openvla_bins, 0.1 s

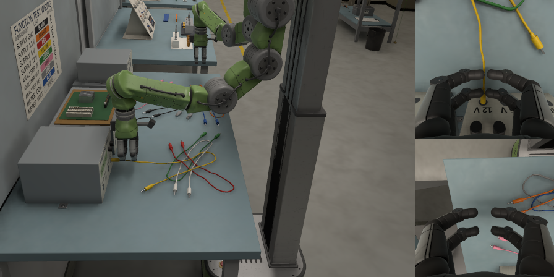R -40 -377 2072, -4 87 49, 6 49 -87, 20, tips 18 -18 131, 18 18 130, -18 18 130, -18 -18 130. L -255 63 1363, 0 87 49, 5 48 -87, 3, tips 19 11 129, 18 -8 129, -18 -10 129, -18 9 129. Base. Camera 781, 5 -87 -49

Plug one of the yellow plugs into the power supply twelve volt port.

129 128 128 128 128 128 41 128 128 128 128 128 128 128 128 128 128 128 128 143 130 121 129 108 120 44 128 128 128 128 128 128 128 128 128 128 128 128 128 128 128
